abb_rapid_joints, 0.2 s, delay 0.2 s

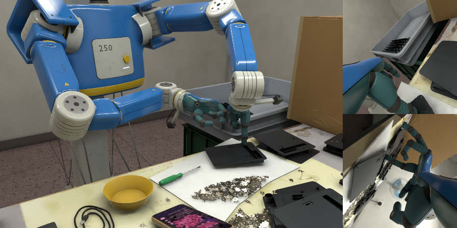R joints 51 23 -77 110 -33 -90 11, 563 25 857, 83 -53 -18, 55 82 14, 5, tips 18 32 107, 18 62 108, 6 43 74. L joints 97 27 -117 66 -59 97 9, 554 153 785, 1 10 -99, 79 -61 -5, 51, tips 15 1 125, 15 -95 125, 6 -35 76. Torso joints 503. Base. Camera 1022 -606 1155, -67 66 -33, 70 71 0
T_ROB_R: MoveAbsJ [51.1,22.7,-77.2,110.1,-33.3,-89.9,11.0], vmax, fine, tool0;
T_ROB_R: g_MoveTo 5.3;
T_ROB_R: Set_thumb [18.1,32.3,106.6];
T_ROB_R: Set_index [17.8,61.9,107.8];
T_ROB_R: Set_middle [6.4,43.4,74.1];
T_ROB_L: MoveAbsJ [96.7,26.8,-116.7,65.6,-58.9,97.2,9.1], vmax, fine, tool0;
T_ROB_L: g_MoveTo 50.8;
T_ROB_L: Set_thumb [15.0,1.2,124.8];
T_ROB_L: Set_index [15.1,-94.6,125.4];
T_ROB_L: Set_middle [5.6,-34.8,76.4];
Set_torso [502.7];
Set_base [0.0,0.0,0.0];

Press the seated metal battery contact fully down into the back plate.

T_ROB_R: MoveAbsJ [51.1,22.7,-77.1,110.0,-33.2,-89.8,11.0], vmax, fine, tool0;
T_ROB_R: g_MoveTo 5.1;
T_ROB_R: Set_thumb [18.0,32.4,106.7];
T_ROB_R: Set_index [17.6,61.5,107.7];
T_ROB_R: Set_middle [6.4,43.4,73.6];
T_ROB_L: MoveAbsJ [96.1,26.4,-116.8,64.9,-59.0,97.2,8.9], vmax, fine, tool0;
T_ROB_L: Set_thumb [15.6,0.4,124.7];
T_ROB_L: Set_index [15.1,-94.5,125.5];
T_ROB_L: Set_middle [5.6,-34.8,76.5];
Set_base [0.0,0.1,0.0];
